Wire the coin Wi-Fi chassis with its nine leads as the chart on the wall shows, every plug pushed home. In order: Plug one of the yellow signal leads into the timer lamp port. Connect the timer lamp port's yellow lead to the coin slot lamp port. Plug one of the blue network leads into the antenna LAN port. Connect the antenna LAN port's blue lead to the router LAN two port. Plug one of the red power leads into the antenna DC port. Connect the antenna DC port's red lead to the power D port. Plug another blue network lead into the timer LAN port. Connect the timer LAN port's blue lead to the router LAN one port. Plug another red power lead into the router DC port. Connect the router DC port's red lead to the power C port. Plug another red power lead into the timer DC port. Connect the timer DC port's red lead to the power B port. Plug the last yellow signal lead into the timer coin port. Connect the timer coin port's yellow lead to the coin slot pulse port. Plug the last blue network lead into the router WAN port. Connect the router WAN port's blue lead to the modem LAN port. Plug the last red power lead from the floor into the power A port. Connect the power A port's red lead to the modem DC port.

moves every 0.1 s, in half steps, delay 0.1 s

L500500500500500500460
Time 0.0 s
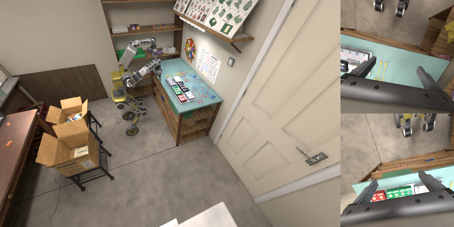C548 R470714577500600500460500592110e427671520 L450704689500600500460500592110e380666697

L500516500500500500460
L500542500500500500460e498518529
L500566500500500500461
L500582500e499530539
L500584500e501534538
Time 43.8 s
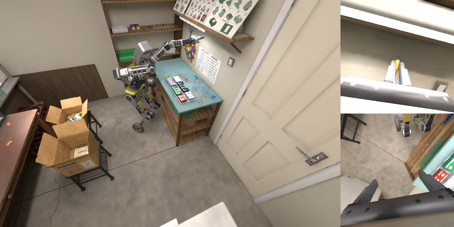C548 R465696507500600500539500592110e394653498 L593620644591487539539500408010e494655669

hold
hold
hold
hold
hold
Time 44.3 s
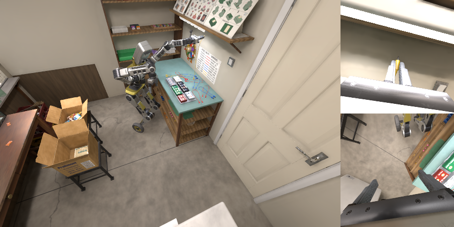C548 R465696507500600500539500592110e394653498 L593620644591487539539500408010e494655669

hold
hold
hold
hold
hold
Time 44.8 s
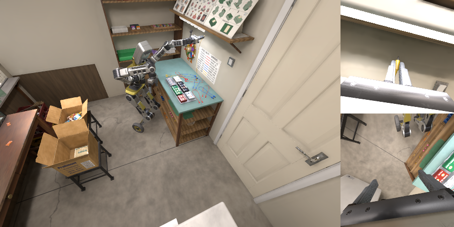C548 R465696507500600500539500592110e394653498 L593620644591487539539500408010e494655669

hold
hold
hold
hold
hold
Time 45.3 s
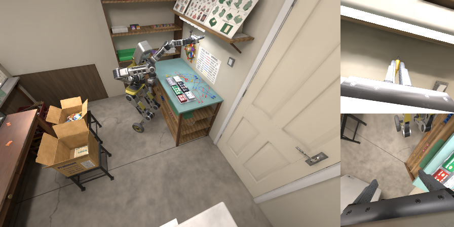C548 R465696507500600500539500592110e394653498 L593620644591487539539500408010e494655669

hold
hold
hold
hold
hold
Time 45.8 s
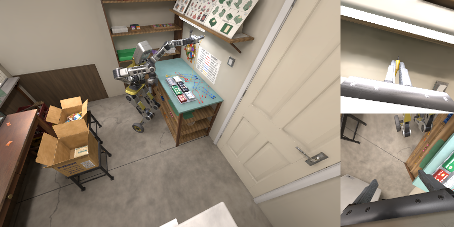C548 R465696507500600500539500592110e394653498 L593620644591487539539500408010e494655669

hold
hold
hold
hold
hold
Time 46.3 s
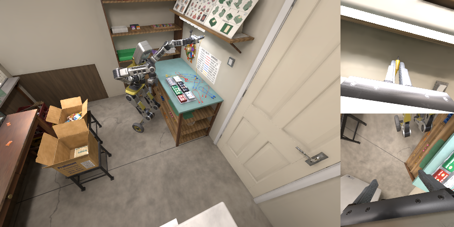C548 R465696507500600500539500592110e394653498 L593620644591487539539500408010e494655669

hold
hold
hold
hold
hold
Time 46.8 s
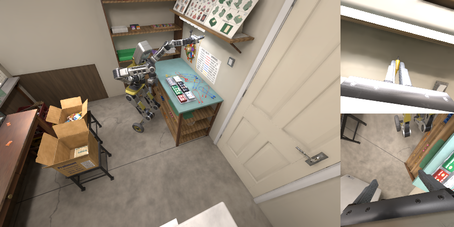C548 R465696507500600500539500592110e394653498 L593620644591487539539500408010e494655669

hold
hold
hold
hold
hold
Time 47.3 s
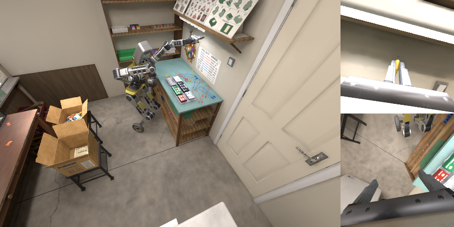C548 R465696507500600500539500592110e394653498 L593620644591487539539500408010e494655669

hold
hold
hold
hold
hold
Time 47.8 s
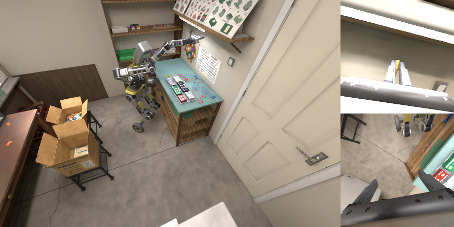C548 R465696507500600500539500592110e394653498 L593620644591487539539500408010e494655669

hold
hold
hold
hold
hold
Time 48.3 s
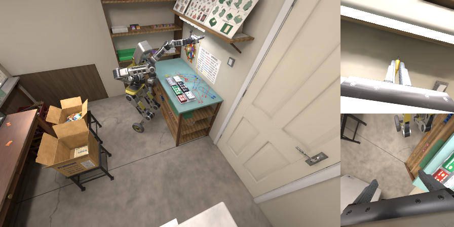C548 R465696507500600500539500592110e394653498 L593620644591487539539500408010e494655669

hold
hold
hold
hold
hold
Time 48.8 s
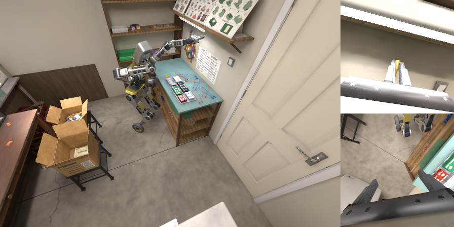C548 R465696507500600500539500592110e394653498 L593620644591487539539500408010e494655669

hold
hold
hold
hold
hold
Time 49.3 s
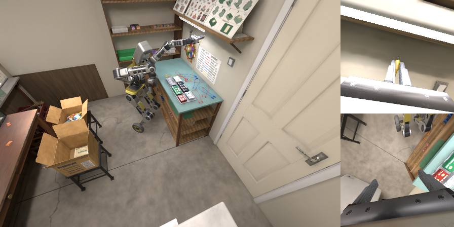C548 R465696507500600500539500592110e394653498 L593620644591487539539500408010e494655669

hold
hold
hold
hold
hold
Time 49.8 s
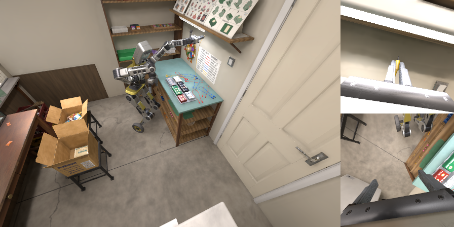C548 R465696507500600500539500592110e394653498 L593620644591487539539500408010e494655669

hold
hold
hold
hold
hold
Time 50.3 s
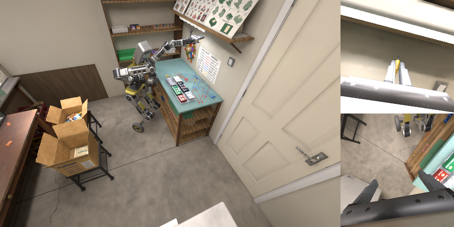C548 R465696507500600500539500592110e394653498 L593620644591487539539500408010e494655669

hold
hold
hold
hold
hold
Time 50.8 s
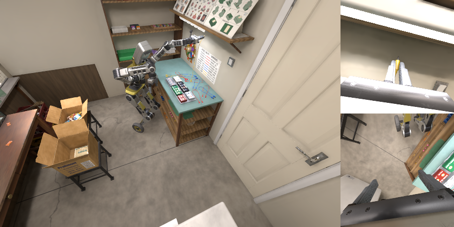C548 R465696507500600500539500592110e394653498 L593620644591487539539500408010e494655669

hold
hold
hold
hold
hold
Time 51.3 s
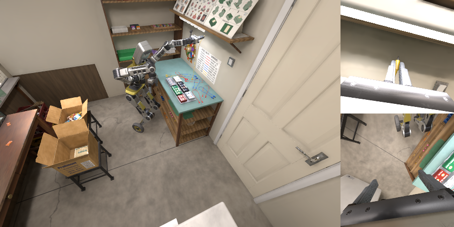C548 R465696507500600500539500592110e394653498 L593620644591487539539500408010e494655669

hold
hold
hold
hold
hold
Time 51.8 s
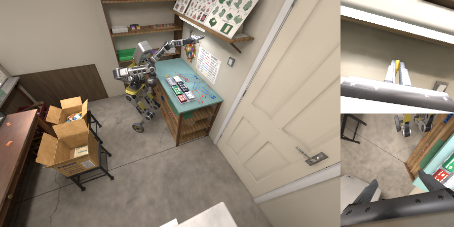C548 R465696507500600500539500592110e394653498 L593620644591487539539500408010e494655669

hold
hold
hold
hold
hold
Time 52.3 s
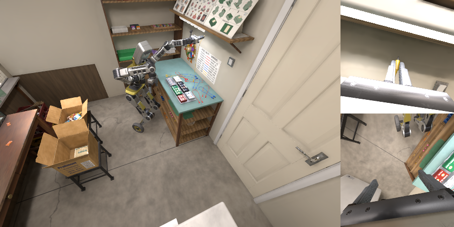C548 R465696507500600500539500592110e394653498 L593620644591487539539500408010e494655669

hold
hold
hold
hold
hold
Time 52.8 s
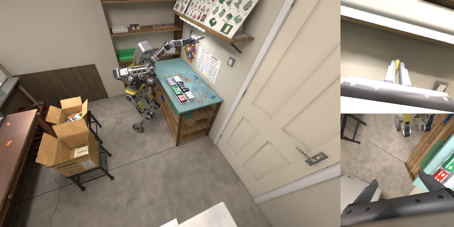C548 R465696507500600500539500592110e394653498 L593620644591487539539500408010e494655669

hold
hold
hold
hold
hold
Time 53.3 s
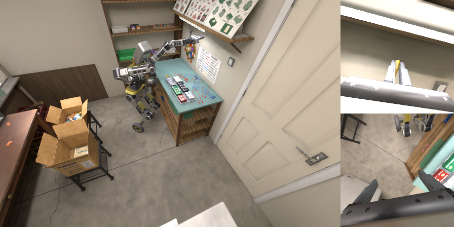C548 R465696507500600500539500592110e394653498 L593620644591487539539500408010e494655669

hold
hold
hold
hold
hold
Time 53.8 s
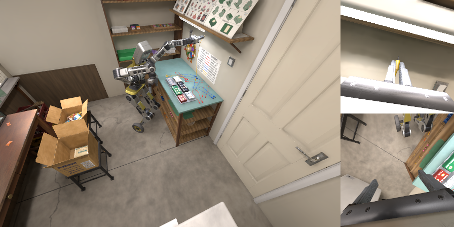C548 R465696507500600500539500592110e394653498 L593620644591487539539500408010e494655669

hold
hold
hold
hold
hold
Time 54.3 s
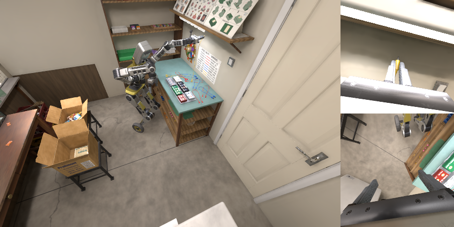C548 R465696507500600500539500592110e394653498 L593620644591487539539500408010e494655669

hold
hold
hold
hold
hold
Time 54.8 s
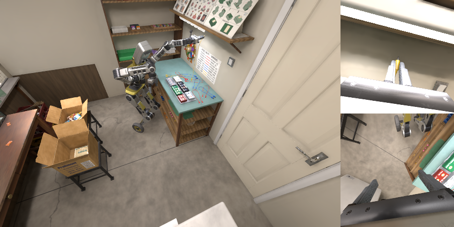C548 R465696507500600500539500592110e394653498 L593620644591487539539500408010e494655669

hold
hold
hold
hold
hold
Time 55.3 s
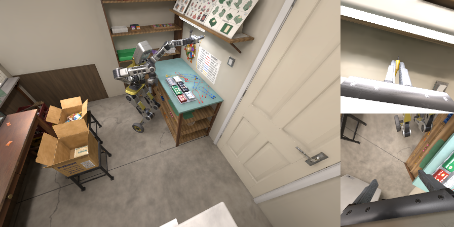C548 R465696507500600500539500592110e394653498 L593620644591487539539500408010e494655669

hold
hold
hold
hold
hold
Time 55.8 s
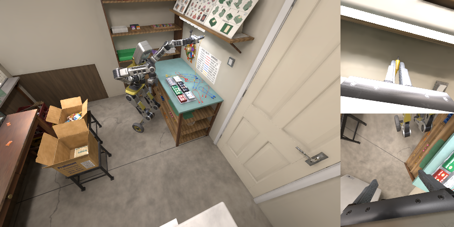C548 R465696507500600500539500592110e394653498 L593620644591487539539500408010e494655669

hold
hold
hold
hold
hold
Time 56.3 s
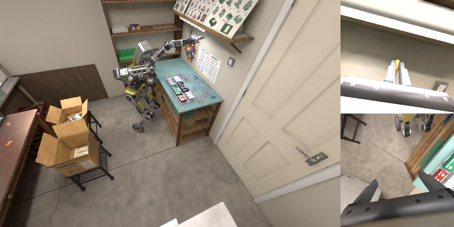C548 R465696507500600500539500592110e394653498 L593620644591487539539500408010e494655669

hold
hold
hold
hold
hold
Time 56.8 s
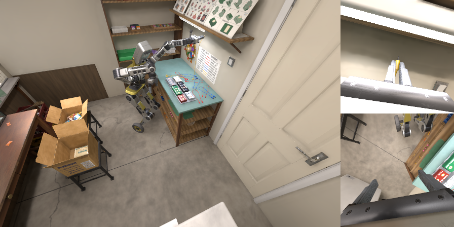C548 R465696507500600500539500592110e394653498 L593620644591487539539500408010e494655669

hold
hold
hold
hold
hold
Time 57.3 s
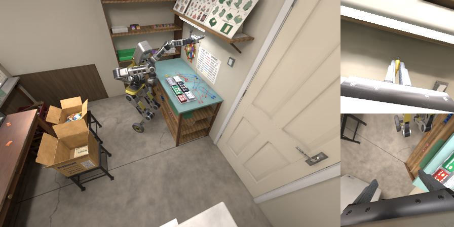C548 R465696507500600500539500592110e394653498 L593620644591487539539500408010e494655669

hold
hold
hold
hold
hold
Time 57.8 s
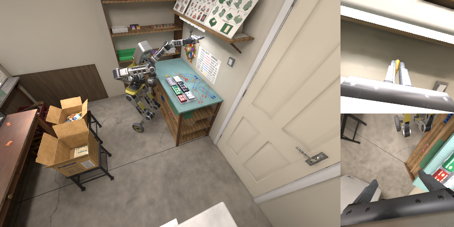C548 R465696507500600500539500592110e394653498 L593620644591487539539500408010e494655669

hold
hold
hold
hold
hold
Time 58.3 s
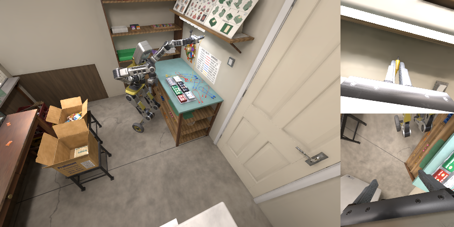C548 R465696507500600500539500592110e394653498 L593620644591487539539500408010e494655669

hold
hold
hold
hold
hold
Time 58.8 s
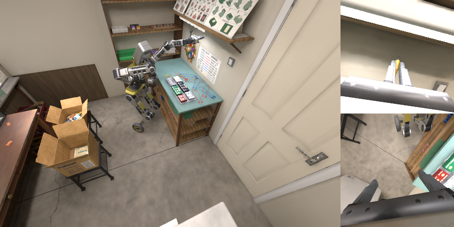C548 R465696507500600500539500592110e394653498 L593620644591487539539500408010e494655669

hold
hold
hold
hold
L488530490494500517500
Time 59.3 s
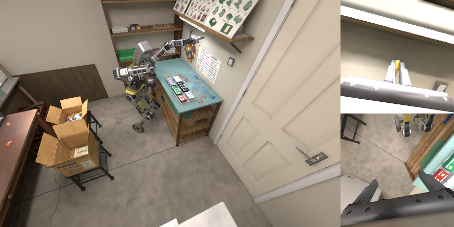C548 R465696507500600500539500592110e394653498 L593620644591487539539500408010e494655669

L473564480487500535500
L463588469483500545500
L456602463478500555500
L451610450475500560500
L445612439475500560500
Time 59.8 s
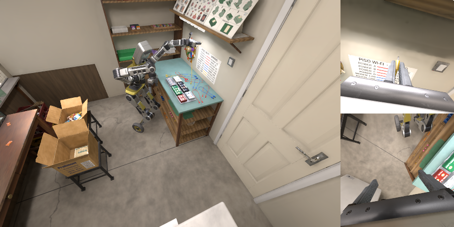C548 R465696507500600500539500592110e394653498 L584641637588528537539501408010e495655668

L443612434477500560500
L443610432477500558500e514508463
L441608428477498558500
L441604426477500558500
L441604426476500556500
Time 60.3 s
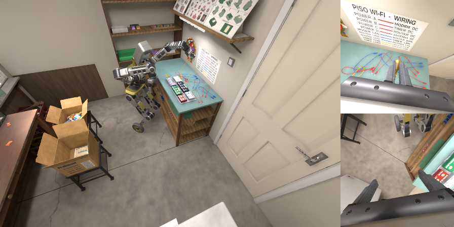C548 R465696507500600500539500592110e394653498 L570669620563573527538502408010e498657660

L441602428478500555500
L441600428478500555500
L441600426477500553500
L443600427477498553500
L445600431475498554500
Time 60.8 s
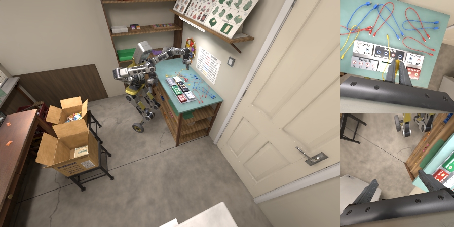C548 R465696507500600500539500592110e394653498 L553697599516598508537502407010e506668651

L446600435475500554500
L449602438475500554500
L455604442476500556500
L460606451478498555500
L470606464478498551500
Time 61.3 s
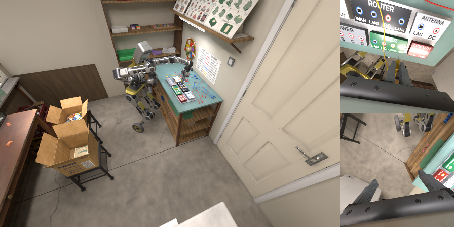C548 R465696507500600500539500592110e394653498 L538725582464592486537501407010e513688643

L480600480480498544500
L490582489486500531500
L493562494492500518500
L497536497496500508500
hold
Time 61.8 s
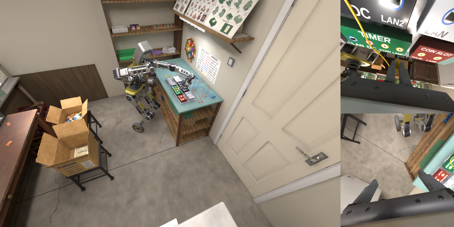C548 R465696507500600500539500592110e394653498 L533750576434570473538500408010e512708635

L500502500
L500500500
hold
hold
hold
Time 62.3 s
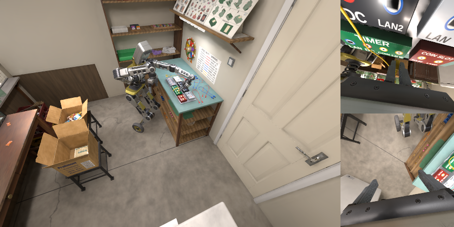C548 R465696507500600500539500592110e394653498 L533751576434570473538500408010e512710634

hold
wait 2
L503506501
L503512503501500497500
L503512501
L501508502
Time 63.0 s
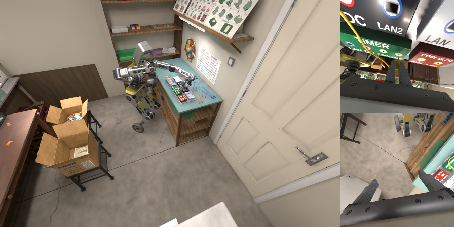C548 R465696507500600500539500592110e394653498 L533753576434571473538500408010e512710634

L500510500
L500514500
L500516500
L500520500
L500524500
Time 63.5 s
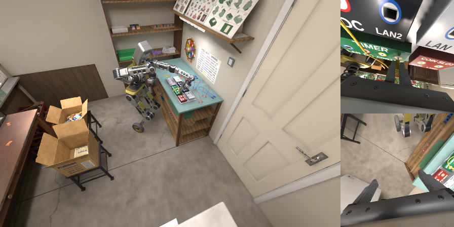C548 R464696507500600500539500592110e394653498 L533756576434570473538500408010e512711634

L500524500
hold
hold
L500508500
L500504500
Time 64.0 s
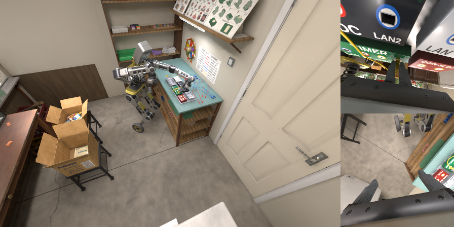C548 R464696507500600500539500592110e394653498 L533757576434570473538500408010e511712633

L500502500
hold
hold
L500502500500500500515
hold
hold
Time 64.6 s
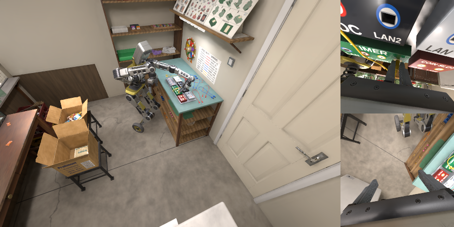C548 R465696507500600500539500592110e394653498 L533758576434570473538500408025e512712633

hold
L502482499
L504452500
L506424504502500495500
L510408509507498485500
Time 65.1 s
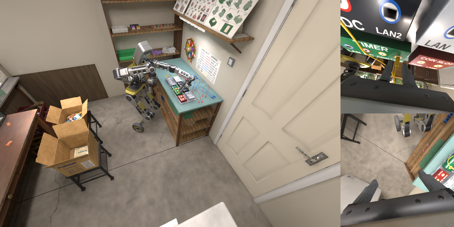C548 R465696507500600500539500592110e394653498 L534753576434570473538500408025e512710634

L516420513512494470503
L517448517520492456500
L518474521524492449500
L522488524525492448500e496444542
L527496533527490447500
